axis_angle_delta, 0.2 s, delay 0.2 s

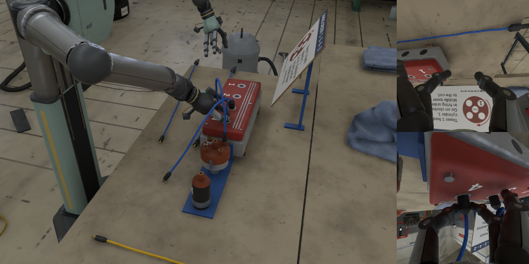R 622 -39 951, 64 42 -65, -48 87 9, 15, tips 0 -14 143, 23 78 145, 0 18 148, -23 76 146. L 490 420 1004, 47 -10 -88, 22 98 0, 45, tips 0 32 145, 23 -103 129, 0 -31 146, -23 -102 129. Base. Camera 865 -1123 1682, -25 77 -59, 95 30 -1

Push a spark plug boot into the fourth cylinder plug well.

right position: -0.9 -0.5 0.7; rotation: -0.74 -0.40 0.55 2.0; gripper: 4.0; thumb: 0.0 -1.8 0.2; index: 0.0 1.8 -1.1; middle: 0.0 1.2 -0.1; ring: 0.0 2.2 -1.3
left position: 0.0 0.0 -0.1; thumb: 0.0 0.0 0.0; index: 0.0 0.0 0.0; middle: 0.0 0.0 0.0; ring: 0.0 0.1 0.0
base: 0.0 0.0 0.0
